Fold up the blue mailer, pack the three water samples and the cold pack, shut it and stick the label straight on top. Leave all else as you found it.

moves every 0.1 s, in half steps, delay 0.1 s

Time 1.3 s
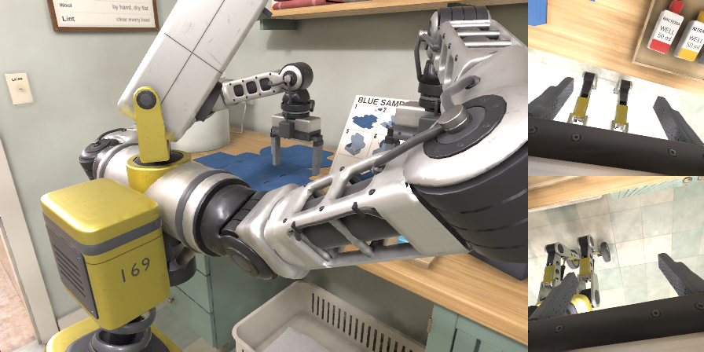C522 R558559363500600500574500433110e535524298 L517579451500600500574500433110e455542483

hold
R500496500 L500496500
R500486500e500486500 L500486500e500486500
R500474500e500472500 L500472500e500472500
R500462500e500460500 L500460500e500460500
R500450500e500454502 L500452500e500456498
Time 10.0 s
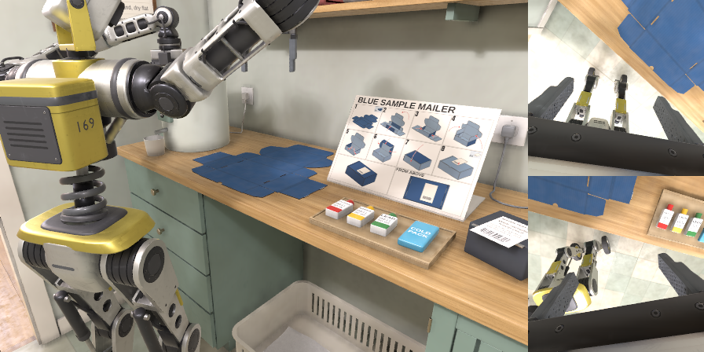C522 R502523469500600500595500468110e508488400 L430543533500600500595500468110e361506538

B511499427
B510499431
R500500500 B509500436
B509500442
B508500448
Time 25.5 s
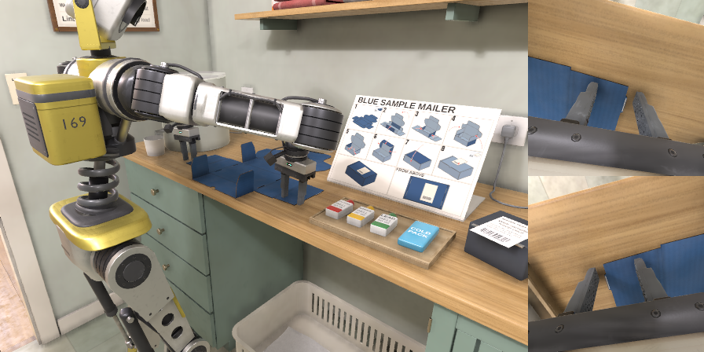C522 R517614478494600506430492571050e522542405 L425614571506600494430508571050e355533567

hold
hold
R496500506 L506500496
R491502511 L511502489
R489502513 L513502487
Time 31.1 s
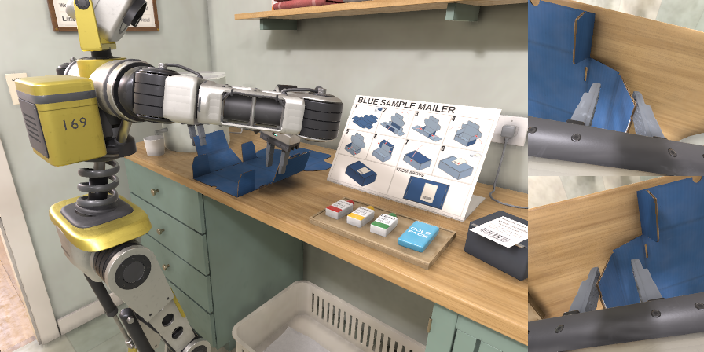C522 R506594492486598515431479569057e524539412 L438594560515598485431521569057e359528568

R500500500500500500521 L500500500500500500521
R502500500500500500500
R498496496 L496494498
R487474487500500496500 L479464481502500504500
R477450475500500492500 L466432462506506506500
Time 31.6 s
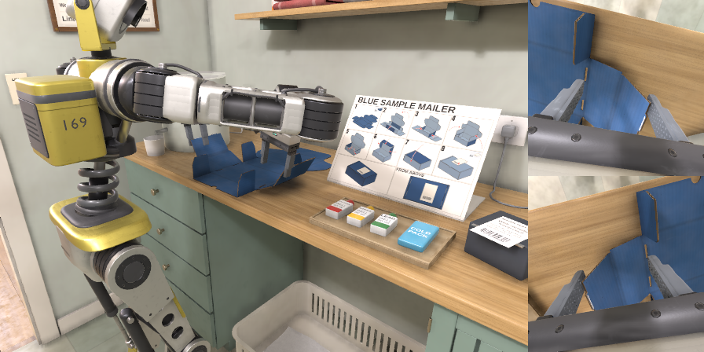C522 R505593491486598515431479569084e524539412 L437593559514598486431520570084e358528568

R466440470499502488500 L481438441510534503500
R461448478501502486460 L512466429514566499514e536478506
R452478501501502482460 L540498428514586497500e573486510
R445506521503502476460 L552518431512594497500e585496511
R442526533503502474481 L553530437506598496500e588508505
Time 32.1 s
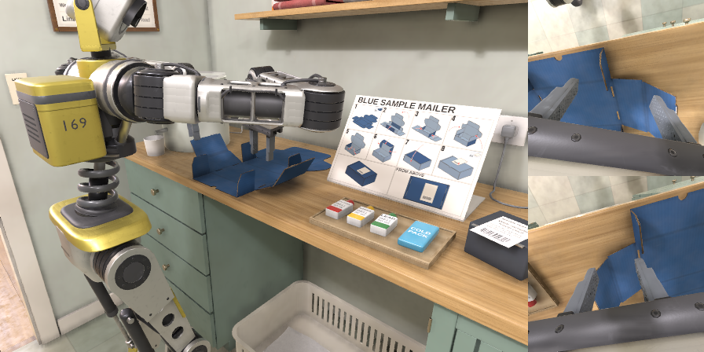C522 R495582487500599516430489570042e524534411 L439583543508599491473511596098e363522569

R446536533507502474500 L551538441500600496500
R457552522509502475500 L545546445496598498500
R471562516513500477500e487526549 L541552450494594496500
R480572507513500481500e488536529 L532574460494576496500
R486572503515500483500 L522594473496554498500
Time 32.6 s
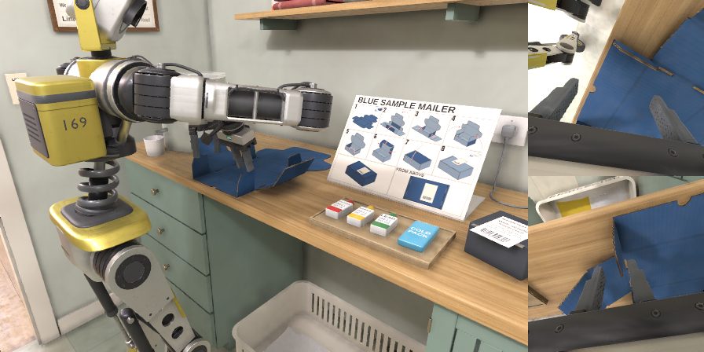C522 R483595494523595523430500571032e522539430 L451595528501599485557512581098e385527568

R492564498513500487500 L511598487498530498500
R496552498510498491500 L502586496
R498530500506498496500 L498552500
R498510500502500498500
hold
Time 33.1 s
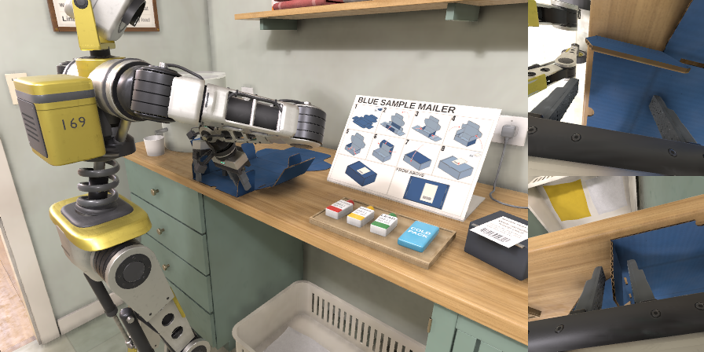C522 R481608494531590531429500571032e520548431 L453613525500599485572510569098e392538566

L498516500
R502500502
hold
R504502504
R506502504
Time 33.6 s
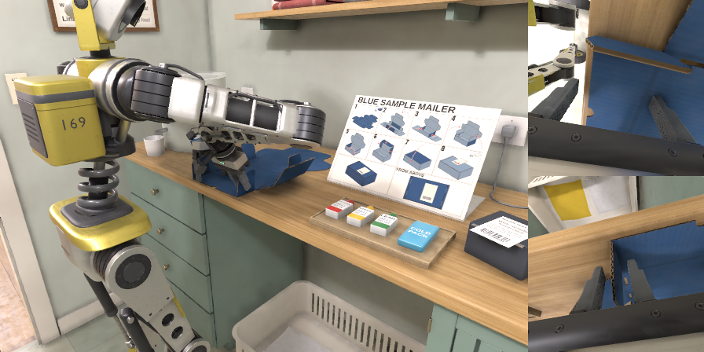C522 R482608494531590531429500571032e520548432 L453613525501599486572509569097e392538566

hold
hold
hold
R502500506500500500468
R503500510500498500500
hold
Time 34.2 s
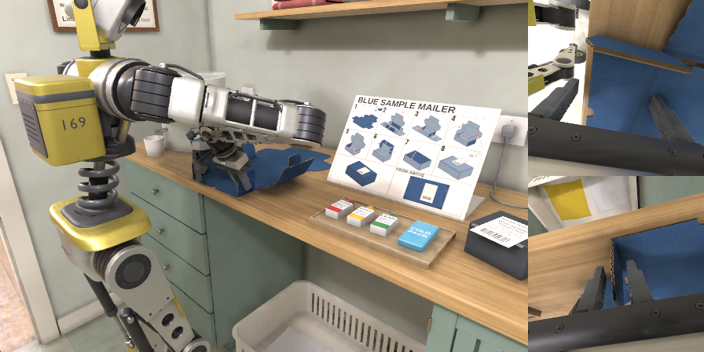C522 R482608494531590531430500571014e520548432 L453613525501599486572509569097e392538566

R502500504496500502500
R506494508483500515500
R511488511468500532500
R515484513460502540500
R517486515458502542500
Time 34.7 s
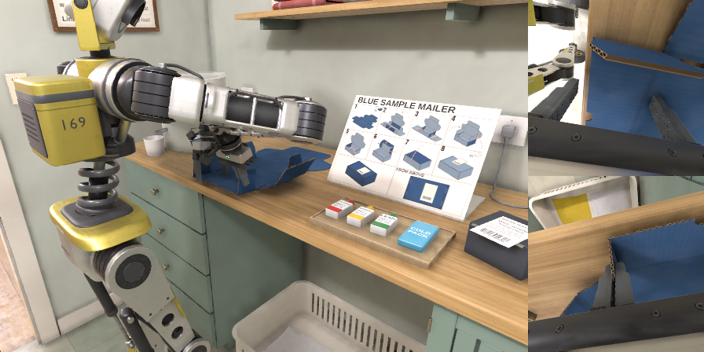C522 R483606496520596520429501570002e521545432 L453613525501599486572509569098e392538566

R517488517456500541500
R517490517456500541500
R517494517458502540500
R517496519458502540500 L496514502
R517500519458500538500 L502514506
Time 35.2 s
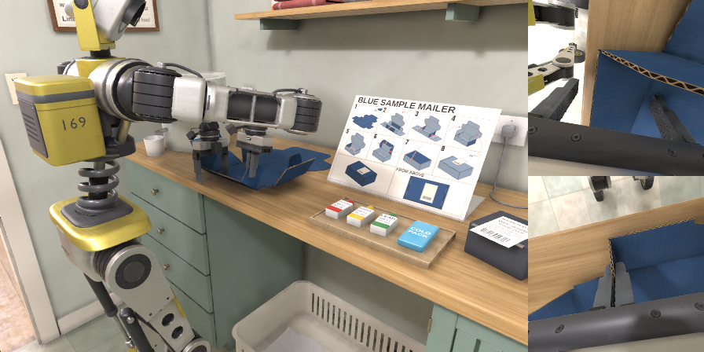C522 R487602500482597482429500570002e518543442 L453613525501599486572509569098e392538566

R517502517462500536500 L509514512494498506474
R511504511475500525500 L515512517
R506504506489500511522 L511510513494498506479
R502504502498500500500 L509510510
hold
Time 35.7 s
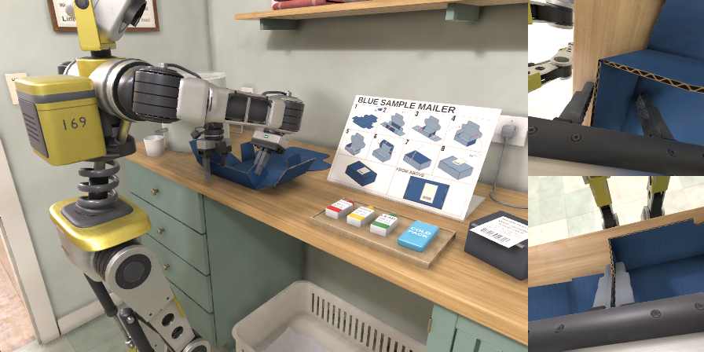C522 R490602503458580458429500570011e510546456 L456614528500599485571511570058e393538565

L502510504498500502500
hold
R508486508e500482506 L502506506492500508500
R517466519500502500500e499462514 L504502508485502517488
R530444532509514487500 L507500510483502517500
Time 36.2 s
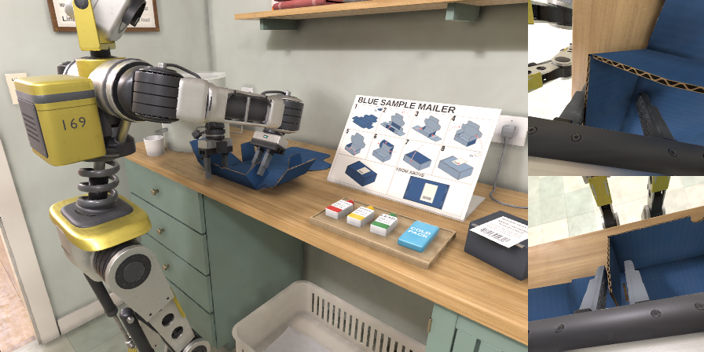C522 R491601504459581458429500570024e510545456 L457613529498599484571513569059e394538565

R540432542518530471500 L506498508487500511471
R553444549522556457500 L507502510500498500500
R559468557521578453540 L508506508511498489490
R566488560517592455540 L511506509521496479471e486484507
R570496560514598457540 L508506508525496477500
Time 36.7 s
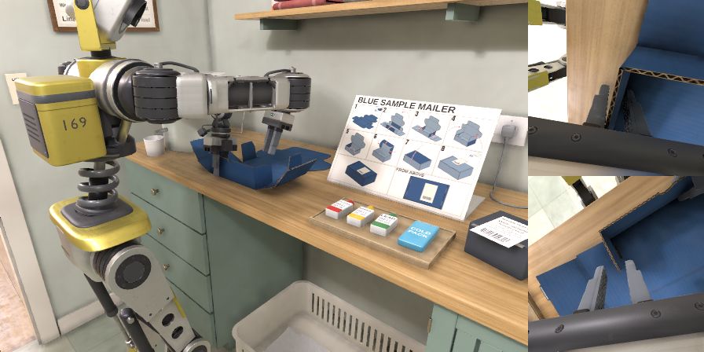C522 R502587515473595484461505592042e515532452 L459613531495598481571517569020e396539564

R568510560506600466528 L496510496513498487500
R564526560497602476500 L491506490504500496500
R553542551491590486500 L491510490498502502500
R540552538490572493500 L494520494
R532562530492558496500 L496528496
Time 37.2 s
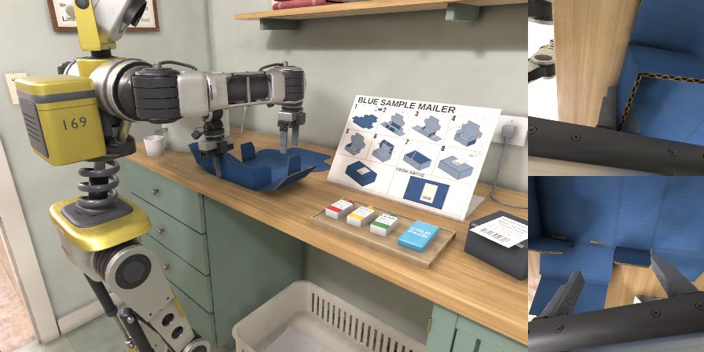C522 R519591530495600499548503588092e510530460 L460613531508599494571498571002e394536566

R519576517496536496500 L496530498
R504586506498514498500
R500560500
R500524502
R502504502500500500500
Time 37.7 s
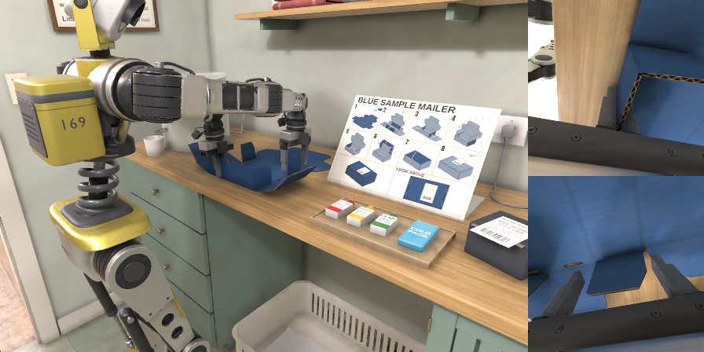C522 R523608534496600496571505570092e500540470 L460613531508599494571499571002e394536565

hold
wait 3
R502504502
hold
hold
hold
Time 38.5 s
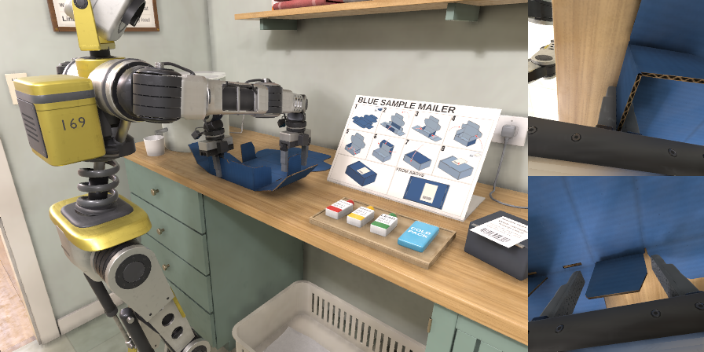C522 R523609534497600497571505570092e500540470 L460613531508599494571499571002e394536565

R504502504500500500460
R506502508500498500460
R506500506506498494460
R500500500513500487460
R498500496517500485490
R496496496517500485490
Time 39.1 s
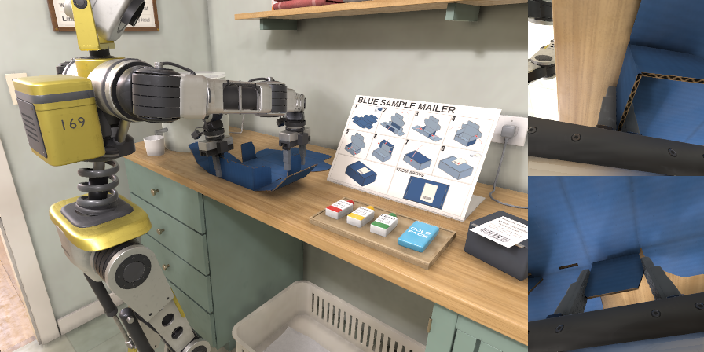C522 R524608534502600502571497571068e504539466 L460613531508599494571499570002e394536565

R496496494519500481490
R494494492526500472500
R491492488534500466500
R489494487538500464500
R487498487538498464500e523516449
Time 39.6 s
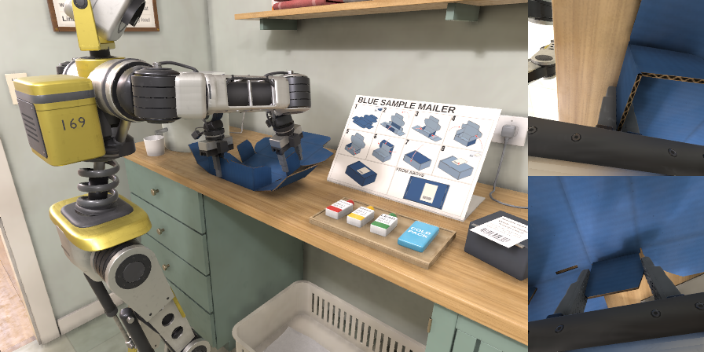C522 R522605532525594525566465566068e516534450 L460613531508599494571498570002e394537565

R491500490527500476500e514538459
R498504496510500491518
R500506500500500500500
L496530498498500502500
R502504502
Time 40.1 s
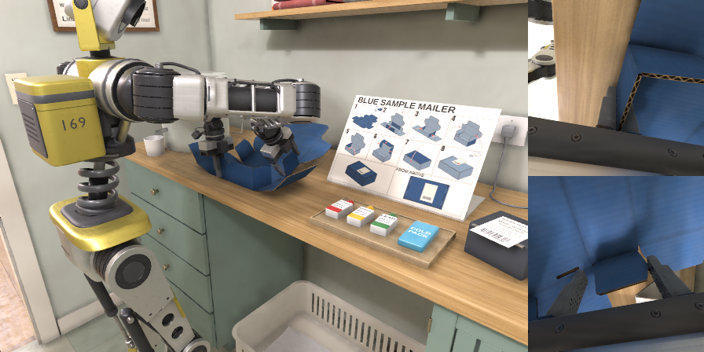C522 R520604530542581542557441557086e519538442 L460613531508599493571499570003e394537565

R502506500
R493496490483500515500e500504498
R481484475462500534500e498494506
R474476471449500547500
R475474477447500551500
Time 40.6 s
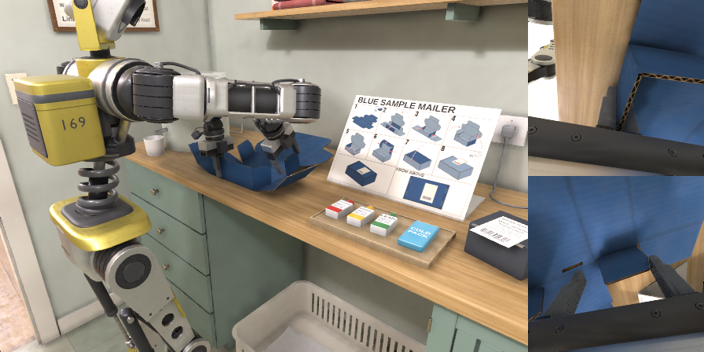C522 R518601528533589533563454563087e519537443 L460613531509599494571498570002e394537566

R471478476451500549500
R462480468458498542500
R456492460468498532500
R453506457479498519500 L496530498
R453522455
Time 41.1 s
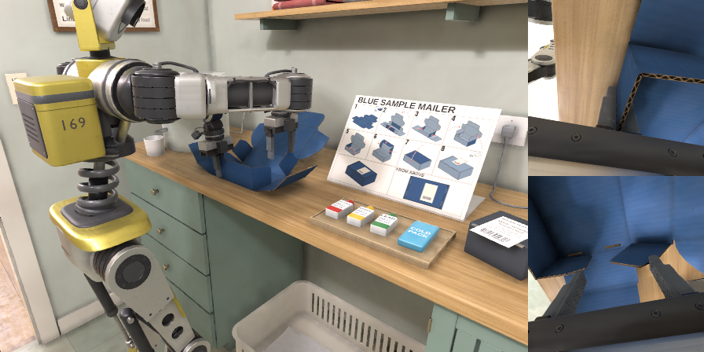C522 R510593521497600498571503571087e516533451 L460613531509599494571498570002e394537565

R455534456494500504500
R468540468498500500500
R481540483502500498500
R494534492502498498500
R500528498
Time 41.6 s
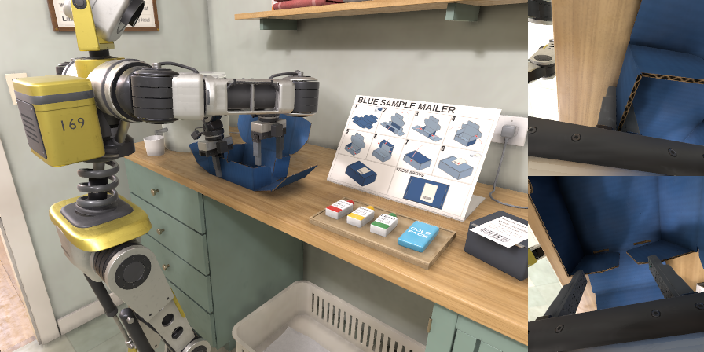C522 R501595513499600499571501570085e519534444 L460613531509599494571497570002e394537565

hold
R504524500492500506500
R504524500
R504516500
R504504500
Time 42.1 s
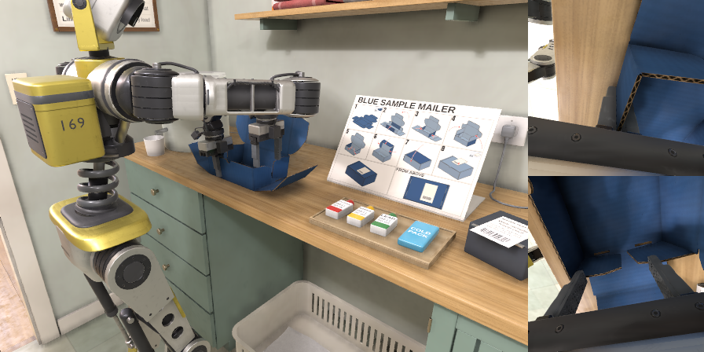C522 R500596513500600501571499571085e519535443 L460613531509599494571497570002e394537565

R508498504
R513498509494500504503
R519496515492500506500
R527492520487500511500
R538492530490502509500
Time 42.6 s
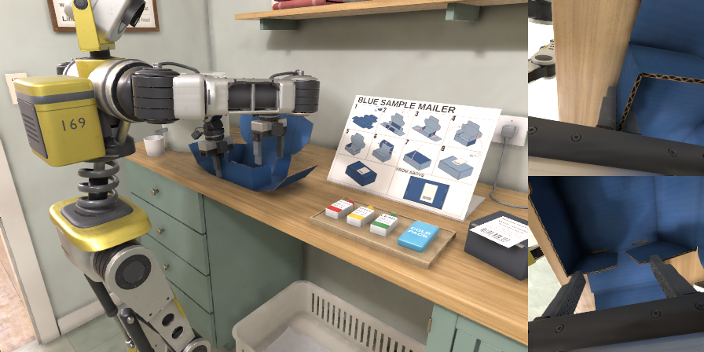C522 R502594514498600498571503571089e518534445 L460613531509599494571498570002e394537566

R544498540502502498500
R547514543519500481500
R545528544536500464503
R538530536547500451500
R528522526553500447500e519500455
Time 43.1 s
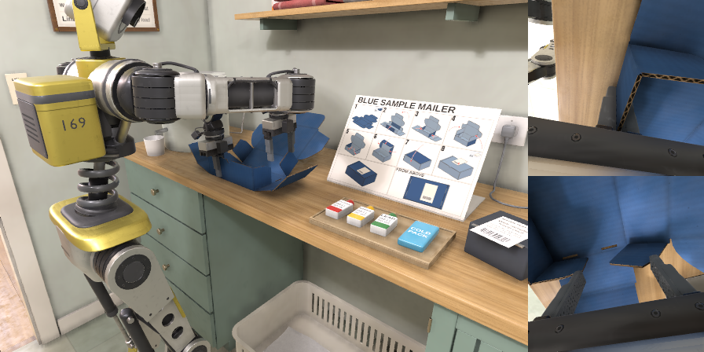C522 R513595523509599508571488570091e517533448 L460613531509599494571498570002e394537566

R517514519551498451500e514502465
R509506512532498470500e507502482
Re502506494
hold
R502504504
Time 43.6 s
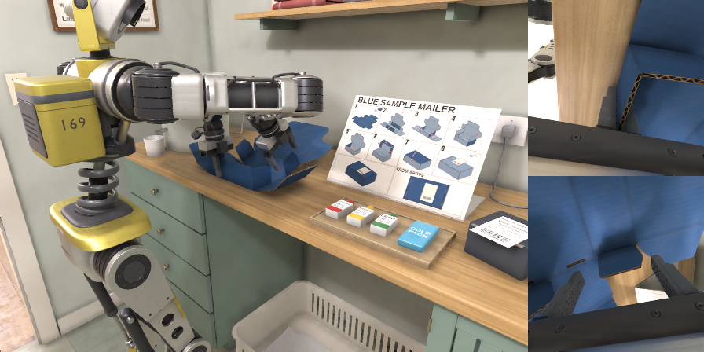C522 R516597527540583540559444558092e520534441 L460613531509599494571498570002e394537566

R504504504498500502500
R508506508490500509500
R513508511483500517500
R515510517479500521500
R517518517481500519500
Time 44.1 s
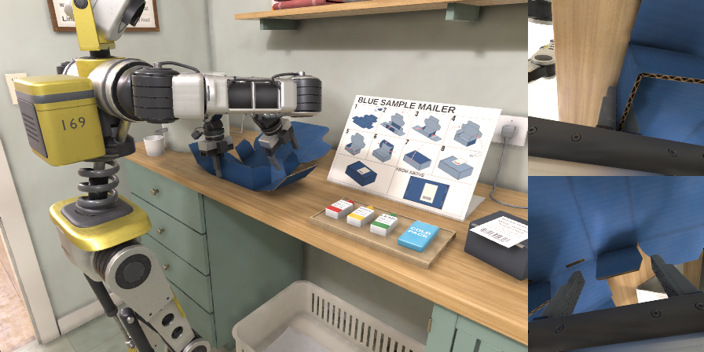C522 R518598528535587534562451562092e519534443 L460613531509599494571498570002e394537565

R517534517489500513500
R517546515494500506500
R511534511
hold
hold
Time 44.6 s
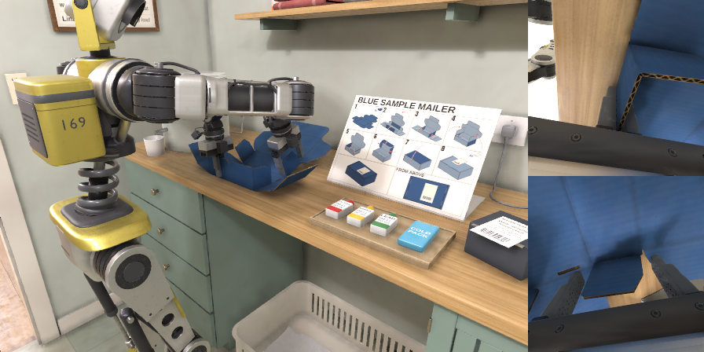C522 R521605532525593526566464566092e516537449 L460613531509599494571498570002e394536565

R502502500500500500460
R502502502500500500460
R504504502500500500460
R500506500498500502460
R500504500498500500490
